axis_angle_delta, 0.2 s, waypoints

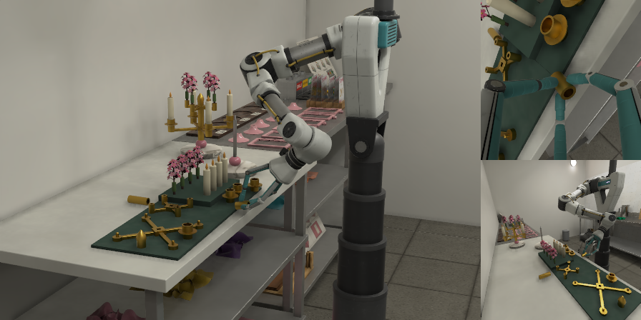R 331 112 35, 72 -1 -69, -69 1 -72, 17, tips 0 -11 197, 15 7 199, -15 8 199. Base. Camera -474 2030 728, 38 -89 -26, -92 -39 0

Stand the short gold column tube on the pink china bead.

position: 0.1 0.0 2.6; rotation: 0.11 -0.78 -0.61 0.1; gripper: 0.2; thumb: 0.0 0.3 -0.1; index: -1.5 -0.4 -0.5; middle: 1.6 -0.4 -0.5
